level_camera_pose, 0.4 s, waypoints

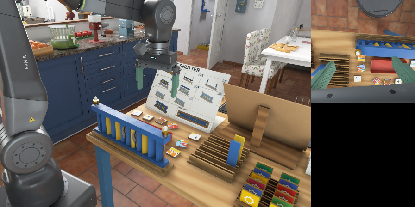R 10 285 666, 0 100 0, -88 0 47, 110. Base. Camera 1429, 1 45 89, 100 -3 0
R502571417500600500412500547110 B500500500

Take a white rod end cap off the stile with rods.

B501448537
